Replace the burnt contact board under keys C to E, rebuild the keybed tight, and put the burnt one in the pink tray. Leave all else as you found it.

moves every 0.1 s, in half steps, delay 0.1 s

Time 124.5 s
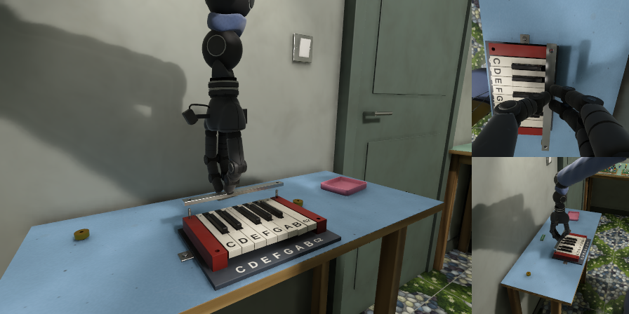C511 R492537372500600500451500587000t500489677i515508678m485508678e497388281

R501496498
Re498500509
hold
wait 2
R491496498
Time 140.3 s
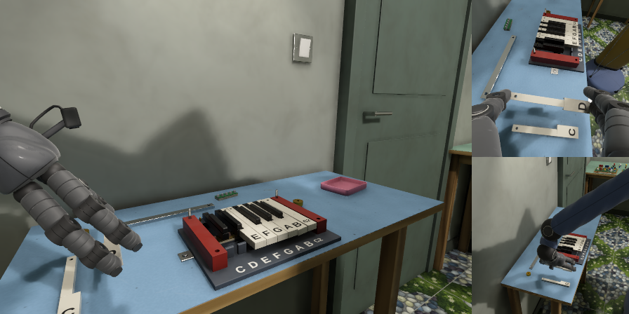C511 R450542328551581529555495417139t500417677i515572680m485584677e496406256

R498562496
R500548500
R503528500e489540507
R504514498t500506502m500489503e492534504
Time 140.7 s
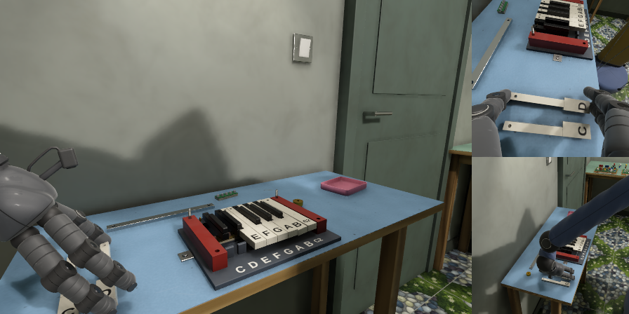C511 R449554328551581529555495417139t500417677i515572680m485584677e493414258

Rt500502501m500496501
Rt500499500i500501500m500501500
Rt500498500i500503500m500503500
Rt500497500i500504500m500504500
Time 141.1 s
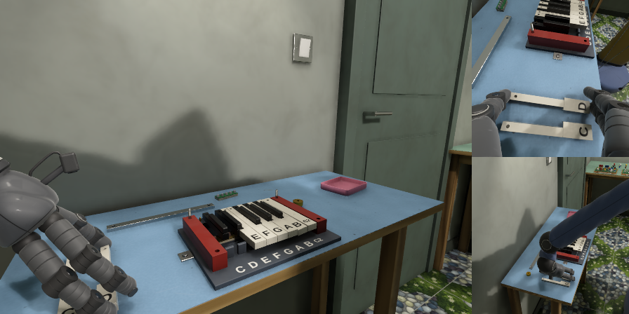C511 R449554328550581529555496417141t500416677i515573680m485586677e493416257

Rt500495500i500505500m500504500
Rt500491499i500512500m500506501
Rt500491499i500513499
Rt500493498i500511498m500502501
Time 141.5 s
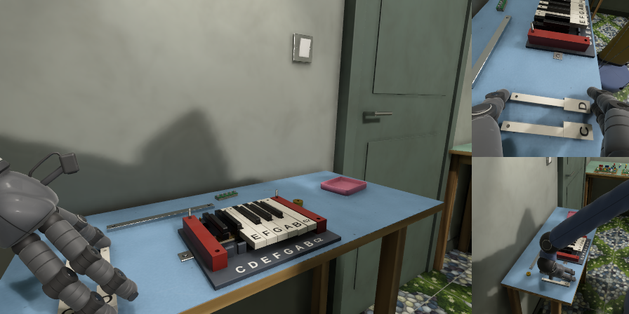C511 R449555328550581529555496417152t500407676i515586679m485593677e493416257

R504496498t500497499i500506499m500499501
R504486498i500503499m500498501
R504470498m500498501
R503446500t500502501
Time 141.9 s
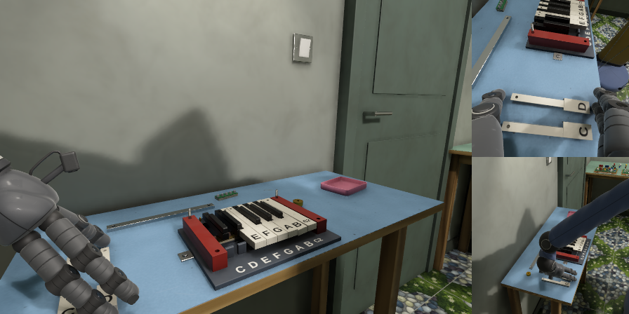C511 R449552328551581529555495417152t500405675i515590678m485591678e494414257

R504430498t500503501m500499500
R509432502t500503501
R515444507
R533464517
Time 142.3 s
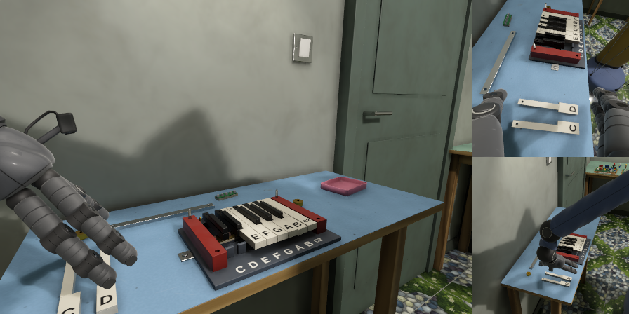C511 R451538329550582529555495417152t500408676i515590678m485590678e497404254

R553482527
R576492539500502500500
R593494547
R600496551502502501500
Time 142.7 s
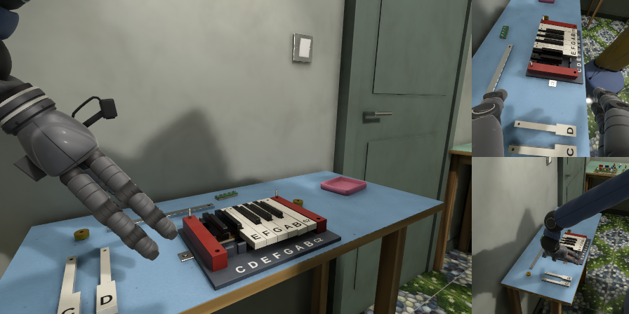C511 R469537339550582528554495416152t500408676i515590678m485590678e499403248

R601496554502502501500
R601496554500502500500
R599498552
R586500547503502500500
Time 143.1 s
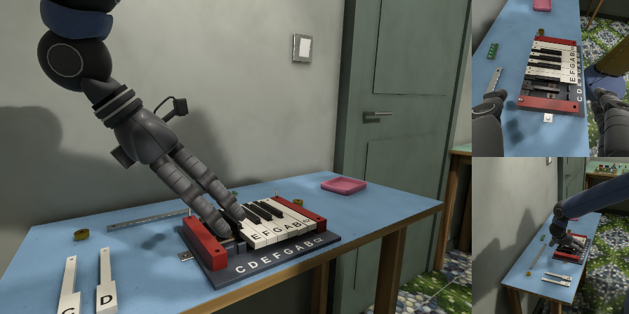C511 R488537350550582527553496416152t500408676i515590678m485590678e500405244

R571504537503502500500
R546522522
R528540513e485532519
R513544506e485532521
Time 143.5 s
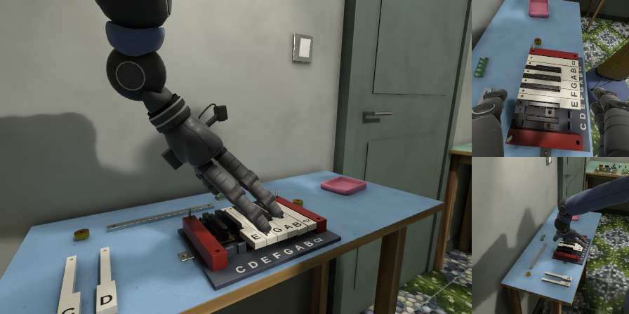C511 R498542356550582528553496415152t500408676i515590678m485590678e498410245

R504540501t500504500i500496500m500496500e487532516
R504528498t500512500i500488500m500488500e491528508
R503514497t500512500e494518508
Rt500511500i500489500m500489500e495510509
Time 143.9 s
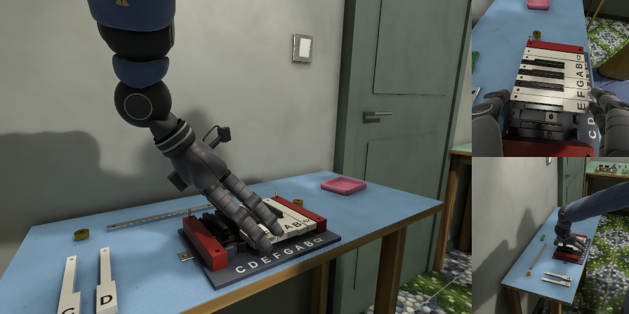C511 R499550356550582528553496415143t500416676i515579678m485584677e497415246

Rt500497500i500489499m500502500
Rt500500502i500501500m500496502
R501498498t500504503i500501501m500493503
Rt500509503i500501502m500490503
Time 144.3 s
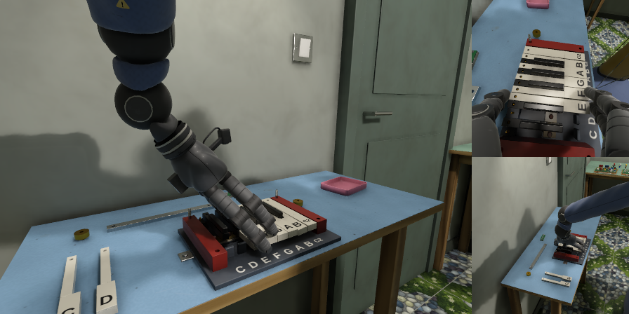C511 R499550356550582528553496415143t500415677i515576679m485584678e497415246

Rt500509502i500497501m500491502
Rt500509502i500496501m500490502
R503494500
R503490500m500489502
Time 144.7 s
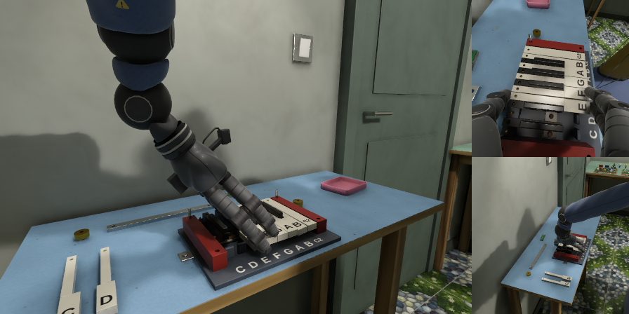C511 R499549356550582528553496415139t500417677i515573680m485584677e497415246

R501488498i500499500
R501488498
R503486500
R504484498
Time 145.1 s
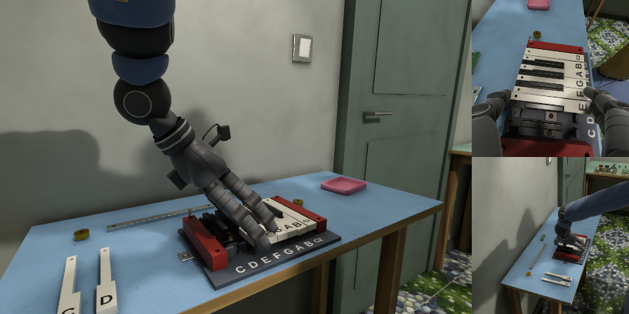C511 R499547356550582528553496415138t500417677i515572680m485584677e497414245

R503480497
R501476498
R503464500500502500500
R501456498t500506501m500487503
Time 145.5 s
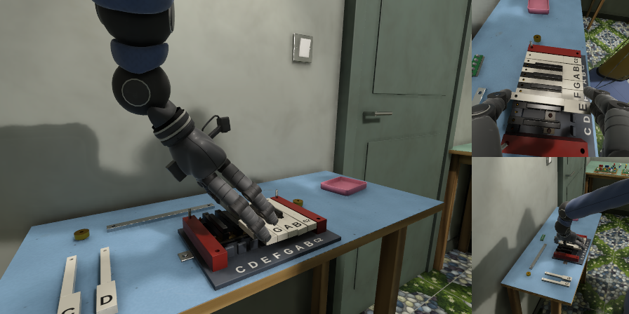C511 R499542356550582528552496415138t500417677i515572680m485584677e498410244

R489462491
R474474484
R453486472
R432496460500498497500
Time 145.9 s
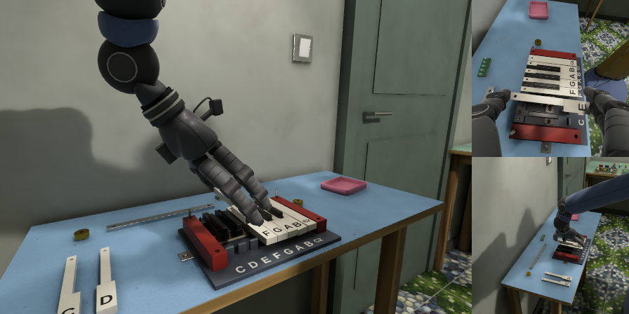C511 R492537352550582527552496415139t500416677i515572680m485583677e500406244

R415498452
R405496446
R408496445
R412500449500498500500
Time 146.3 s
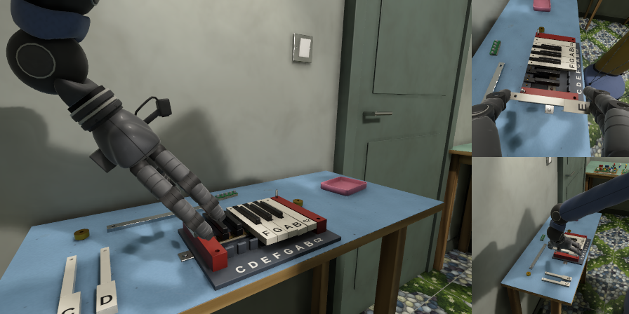C511 R472537341551581528553496415139t500416677i515572680m485583677e499404247

R430510459
R448526468
R471546482
R488562493
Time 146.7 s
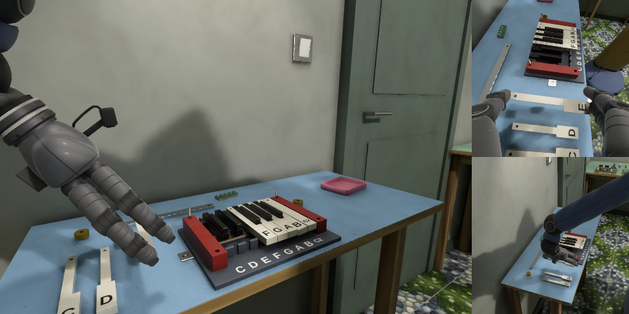C511 R459543334552581528553496416139t500416677i515572680m485583677e496408252

R500560497
R503544500
R504526498
R503512500t500506502m500491503
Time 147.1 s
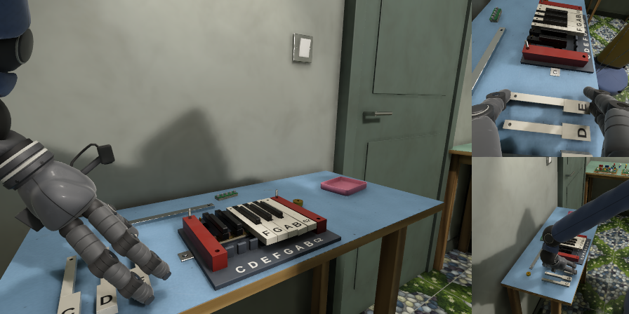C511 R459554333552581528553495416139t500416677i515572680m485583677e494415253

R503502500t500502501m500497501
Rt500499500i500501500m500501500
Rt500498500i500503500m500502500
Rt500496500i500504500m500503500
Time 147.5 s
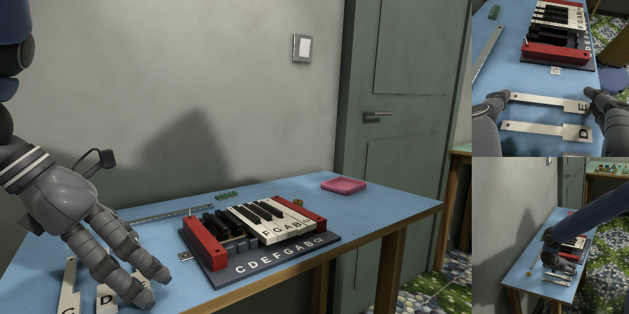C511 R459554333551581528553496416142t500415677i515573680m485586677e494416253

Rt500495500i500505500m500504500
Rt500492499i500512500m500506501
Rt500493499i500514499m500506501
Rm500502501
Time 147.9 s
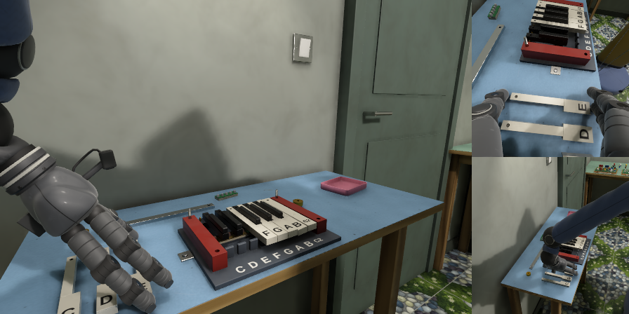C511 R459555333551581528553496416152t500407676i515585680m485592677e494416253

R501494498t500500501i500505498m500499501
R501484498t500502501i500502499m500497501
R503470500
R504448498
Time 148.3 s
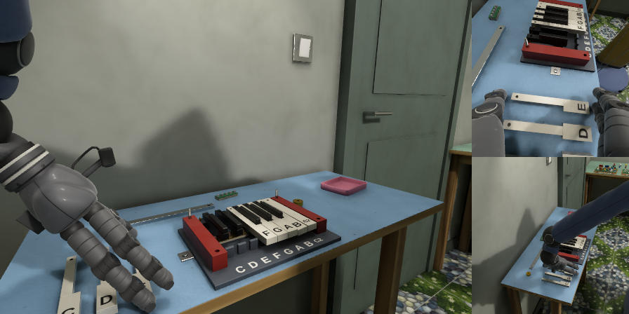C511 R459552333551581528553495416152t500407677i515590678m485591678e495414253

R504432498t500505500i500496500m500495500
R509432502498500499500t500512500i500488500m500488500
R514444509
R529466521498500499500t500510499i500490499m500490499
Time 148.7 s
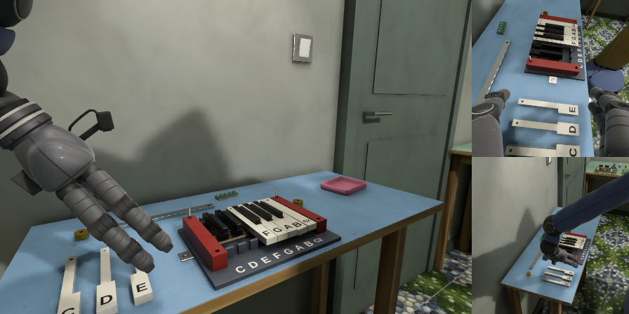C511 R461538335551581527554495416137t500419677i515579679m485579679e497405251

R545482534497498500500t500507499i500490499m500490499e501494506
R566492549494498501500t500507500i500489500m500489500
R583494560493498499500t500506500i500489500m500489500
R589496565493496499500t500507500i500494500m500495500
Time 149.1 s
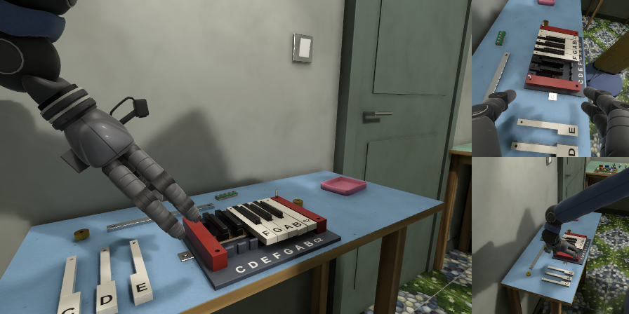C511 R476537347551583524555491417117t500427677i515566678m485567678e498403251

R586496565493496499500t500507500i500496500m500496500
R577498558494496501500t500499500m500499500
R563504546496498499500t500499500i500495500m500495500
R543520530t500503500i500499500m500499500
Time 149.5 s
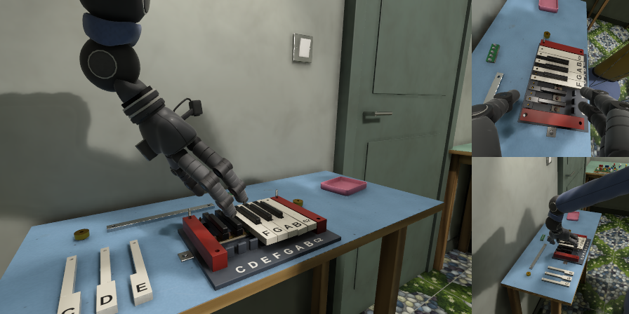C511 R490538358550584522557487419112t500429677i515564678m485565678e497406253

R526536519500500500500t500503500i500499500m500499500
R512542507t500507500i500498500m500497500
R504538501t500504500i500495500m500496500
R501526498t500511500i500488500m500488500
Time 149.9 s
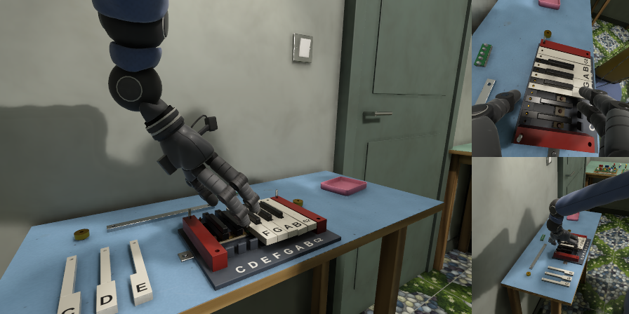C511 R493547360550584522557487419103t500435677i515561678m485561678e494413255

R501514498t500510500i500488500m500488500
R504504498t500509500i500488500m500488500
Rt500496500i500500501m500499500
Rt500499500i500501500m500497500
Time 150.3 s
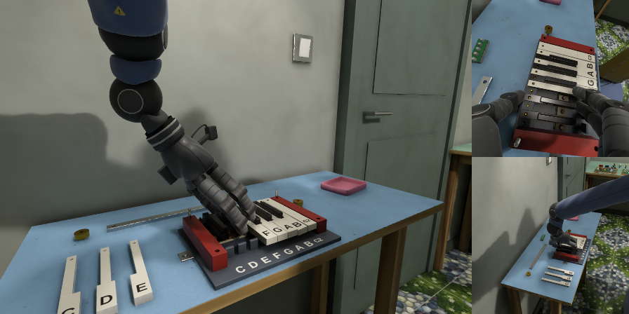C511 R493549360550584522557487419090t500440677i515549678m485557678e494414255

Rt500503500i500499500m500495500
Rt500506500i500496499m500493500
hold
Rt500508500i500494500m500489500
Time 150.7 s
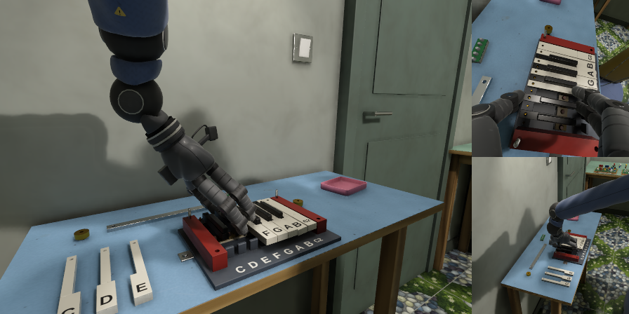C511 R493549360550584522557487419089t500441677i515548678m485557678e494415255

R501494498t500508500i500495500
R501492498t500508500m500488500
R503488500t500508500i500497500
R503486500
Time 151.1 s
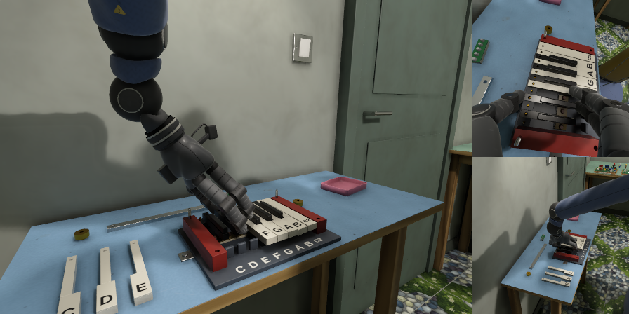C511 R493548360550584522557487419086t500442677i515543678m485557678e494414255

R501486498
R501484498
R503480500
R503474500e501484508
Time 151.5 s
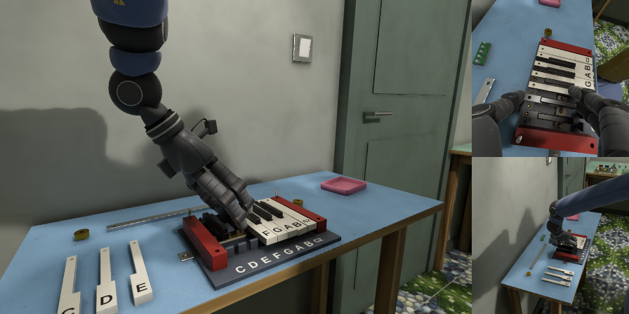C511 R493545360550584522557487419085t500442677i515542678m485557678e495412255

R501464498
R494456501
R477466509
R455480520
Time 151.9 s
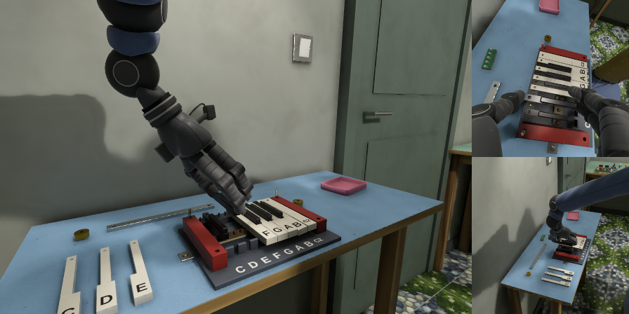C511 R490537361550584522557487419085t500442677i515542678m485557678e496406255

R429492533500500497500
R409498542
R395498546501498498500
R395498546
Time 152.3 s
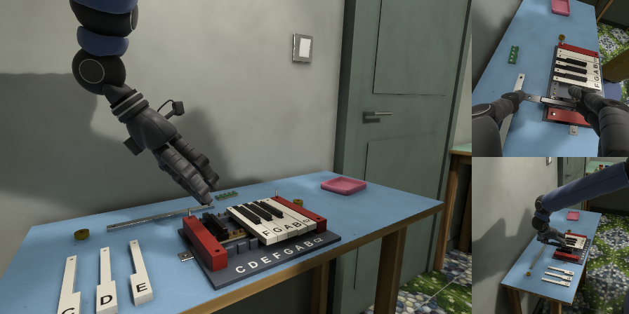C511 R467537371552583522557486419085t500442677i515542678m485557678e492408272

R407500541
R423508535502500501500
R447528524
R471548513
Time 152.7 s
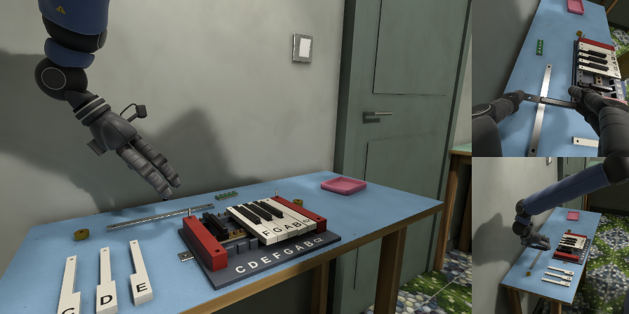C511 R452542378552582523557486419085t500442677i515542678m485557678e489413290

R489556504
R500550500
R504532498
R503518497t500506500m500491500
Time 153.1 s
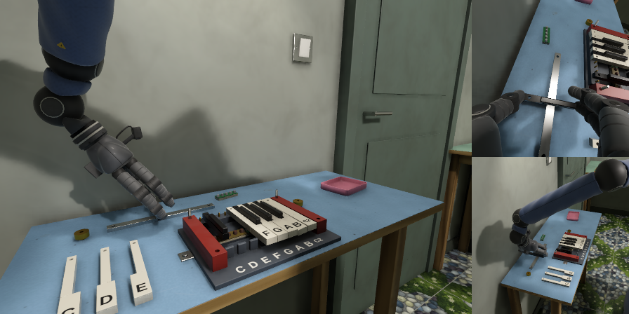C511 R451551379552582523557486419085t500442677i515542678m485557678e487420293

R503504497t500502500m500497500
Rt500499500i500501500m500501500
Rt500498500i500503500m500502500
Rt500496500i500504500m500503500
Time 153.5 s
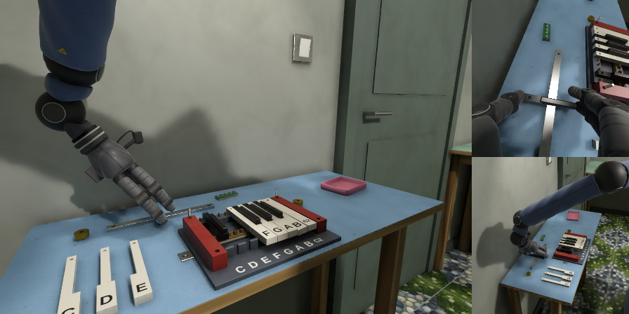C511 R451552378551583523557486419089t500440677i515543678m485559678e487421293

Rt500496500i500505500m500504500
Rt500491500i500517500m500509500
Rt500495500i500519500m500505500
Rt500499500m500502500
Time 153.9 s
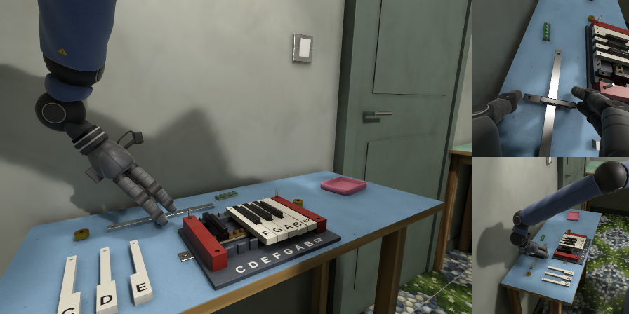C511 R451552378551583523557487419107t500433677i515559678m485565678e487421293

hold
R503494500
R501484498
R503468497
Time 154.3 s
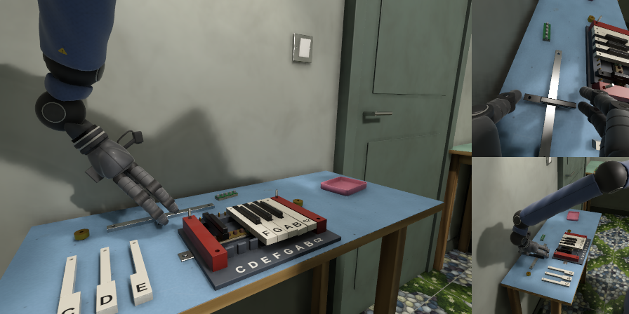C511 R451551378551583523557487419107t500435677i515564678m485565678e487420293

R503446497
R505432497
R518440491
R531458484
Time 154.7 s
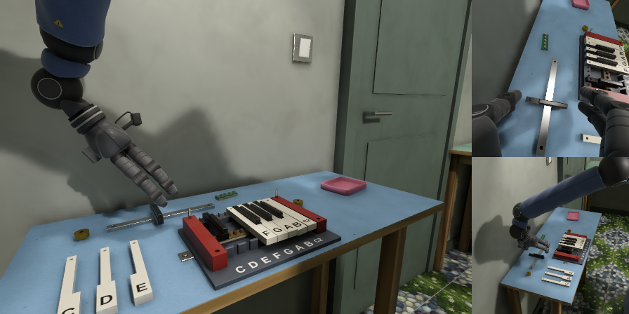C511 R453538377551583523558487419107t500435677i515564678m485565678e489411289

R552478468
R573490454500500500500
R592496444499502502500
R600496440
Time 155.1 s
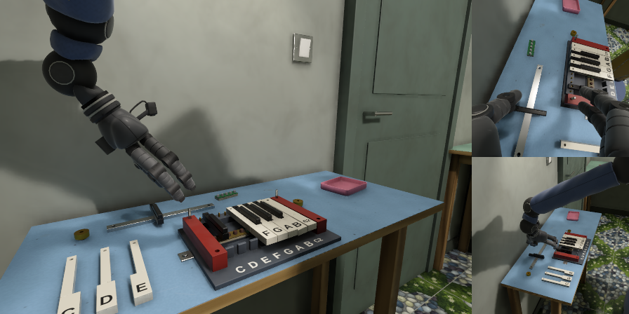C511 R467537368550584522557487419107t500435677i515564678m485565678e492407272

R595496443
R582500450500500500500
R560518464
R539534478
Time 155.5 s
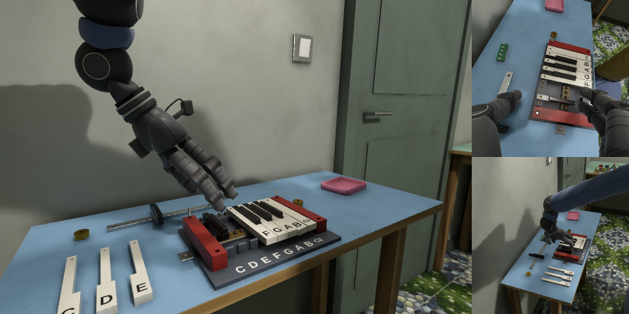C511 R485538358549584522558488419107t500435677i515564678m485565678e496407255

R518544491
R505544497t500505500i500495500m500495500
R501532498t500513500i500488500m500488500
R503516500i500487500m500488500e493508518
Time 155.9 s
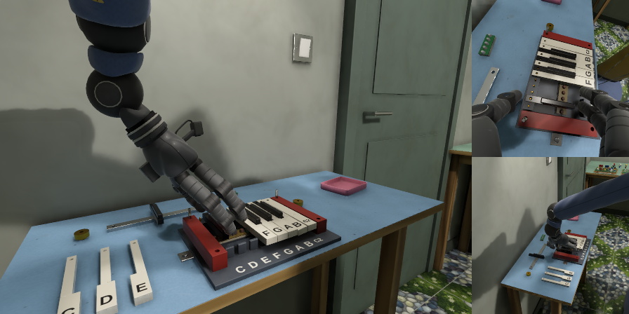C511 R487548357550583522557487419098t500439677i515560678m485560678e494413255

R504502498i500488500m500488500e496502515
R503498497t500493500i500488500m500501500
Rt500497500i500500501m500497500
Rt500501500i500501500m500496500
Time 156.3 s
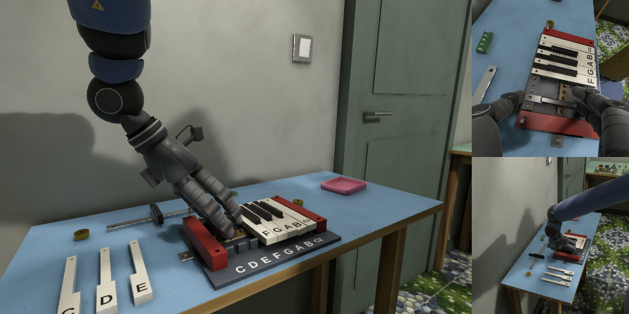C511 R487549357550584522557487419091t500439677i515546678m485558678e494413256

R503498500t500507500i500501500m500493500
Rt500506500
Rt500508499i500494499m500489500
R503494500t500508500
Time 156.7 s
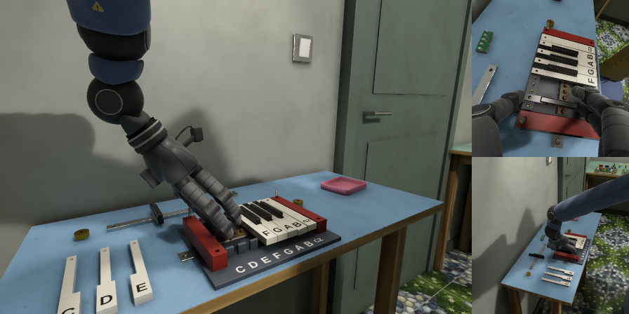C511 R487549357550584522557487419088t500442677i515547678m485558678e494413256

R503490500t500508500i500495500m500488500
R501488498t500508500i500497500
R503486497
R504486498
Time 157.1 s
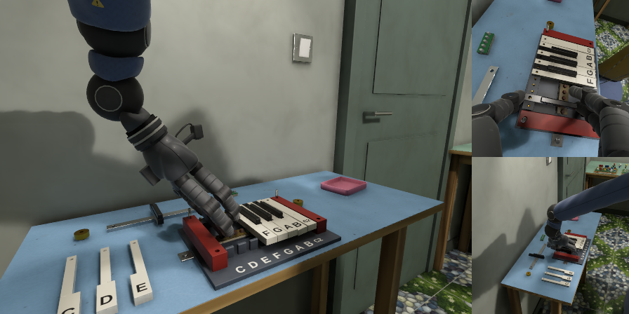C511 R487547357550584522557487419085t500442677i515542678m485558678e494412255

R503484500
R501482498
R501478498
R503466500
